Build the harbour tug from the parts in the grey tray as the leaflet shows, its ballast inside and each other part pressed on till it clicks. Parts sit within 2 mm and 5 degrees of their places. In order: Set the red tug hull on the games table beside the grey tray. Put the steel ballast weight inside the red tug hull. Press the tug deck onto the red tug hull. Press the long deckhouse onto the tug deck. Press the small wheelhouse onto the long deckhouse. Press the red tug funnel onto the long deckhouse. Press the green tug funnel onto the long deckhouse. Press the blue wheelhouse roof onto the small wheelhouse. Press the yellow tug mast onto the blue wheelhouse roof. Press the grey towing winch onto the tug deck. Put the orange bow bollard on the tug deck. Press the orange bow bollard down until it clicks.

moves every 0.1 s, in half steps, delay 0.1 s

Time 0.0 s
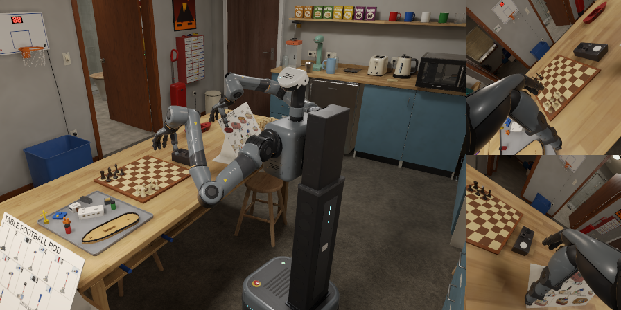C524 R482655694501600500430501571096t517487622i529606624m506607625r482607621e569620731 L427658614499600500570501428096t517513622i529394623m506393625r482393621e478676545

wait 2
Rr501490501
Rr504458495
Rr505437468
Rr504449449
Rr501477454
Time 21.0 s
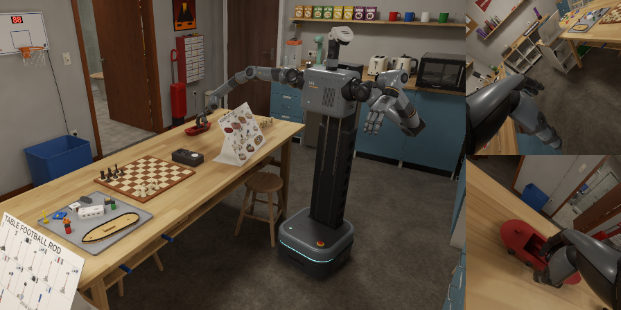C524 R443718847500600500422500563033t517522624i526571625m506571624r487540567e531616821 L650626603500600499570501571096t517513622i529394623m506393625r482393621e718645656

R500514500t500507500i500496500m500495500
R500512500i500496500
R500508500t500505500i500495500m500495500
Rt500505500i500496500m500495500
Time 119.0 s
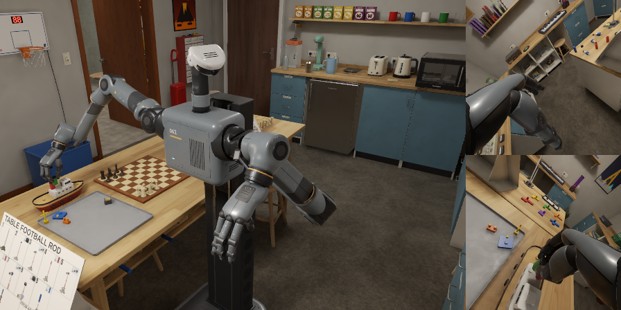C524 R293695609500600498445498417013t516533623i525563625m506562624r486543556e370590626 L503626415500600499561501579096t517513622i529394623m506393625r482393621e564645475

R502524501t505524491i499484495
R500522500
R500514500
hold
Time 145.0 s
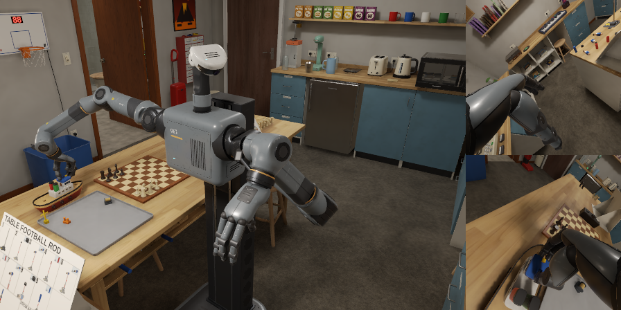C524 R297699624490599488548515586032t514519624i525567624m506568623r486543556e363603622 L504627414500600499561501579096t517513622i529394623m506393625r482393621e564645475

R500534500
R498538499
hold
hold
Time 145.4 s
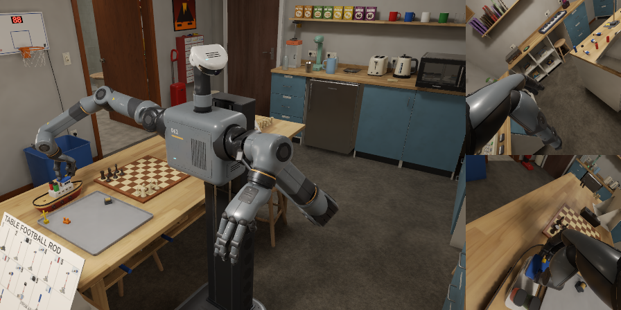C524 R297700624489599487548516586032t514519624i525566624m506568623r486543556e363603622 L504627414499600499561501579096t517513622i529394623m506393625r482393621e564645475

hold
R498530499
R498522499
R498516499
R498510499
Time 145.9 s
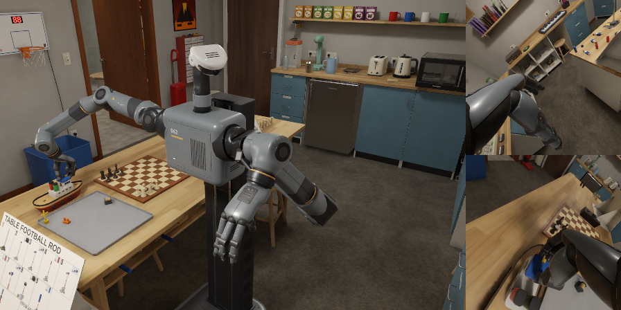C524 R297699624490599488548516586032t514519624i525567624m506568623r486543556e363603622 L503627414500600499561501579096t517513622i529394623m506393625r482393621e564645475

R500504500
R500498500
R500496500
R500494500
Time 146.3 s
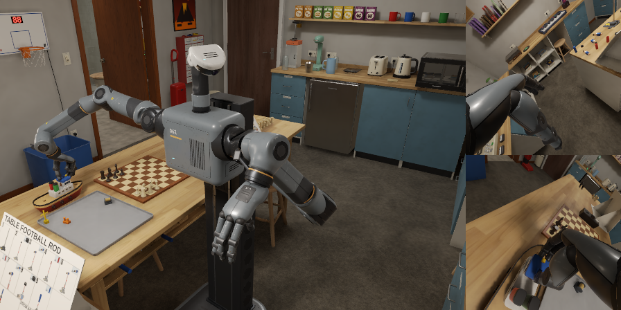C524 R297699624491599488548514586032t514519624i525567624m506568623r486543556e363602622 L503626414500600499561501579096t517513622i529394623m506393625r482393621e564645475

hold
R499496502 L500500500
hold
hold
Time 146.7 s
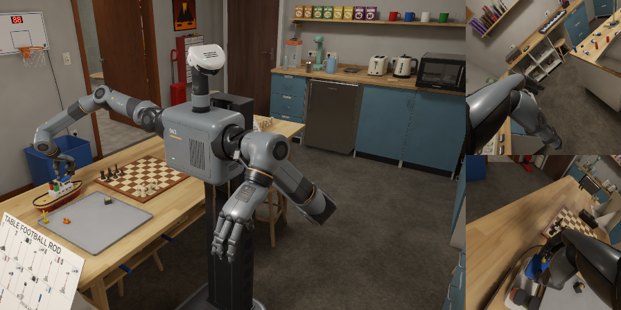C524 R297698624491599489548514587032t514519624i525567624m506568623r486543556e363602622 L503626414500600499561501579096t517513622i529394623m506393625r482393621e564644475

hold
R502502501
R502504501
R502506501
R502508501
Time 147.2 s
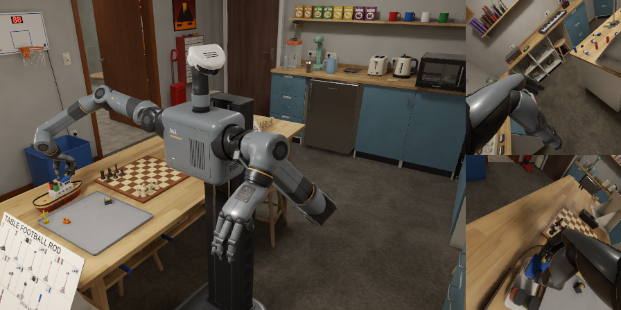C524 R297699624491599489548514587032t514519624i525567624m506568623r486543556e363602622 L503626414500600499561501579096t517513622i529394623m506393625r482393621e564644475

R499506502
R499506502
R500508500
R500510500 L499500502
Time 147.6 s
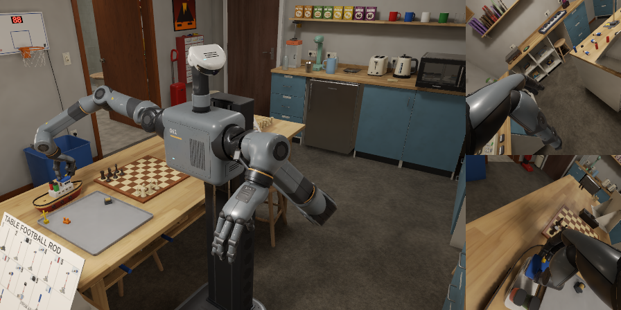C524 R297699624491599489548514586032t514519624i525567624m506568623r486543556e363602622 L503626414500600499561501579096t517513622i529394623m506393625r482393621e564644475

R500512500
R500516500
R500518500
R500520500
